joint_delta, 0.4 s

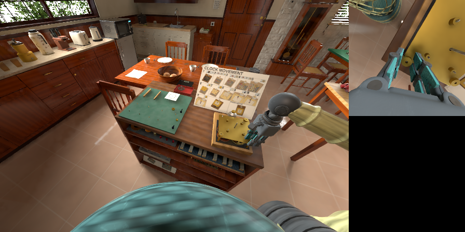R joints 127 99 61 141 -87 -99 144, 407 -437 105, 0 1 -100, 98 -18 0, 28. Torso joints 607. Base. Camera 130 -10 607, 70 -8 -71, -11 -99 0

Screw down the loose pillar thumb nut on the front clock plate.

R502499499499501499204500 B500500500
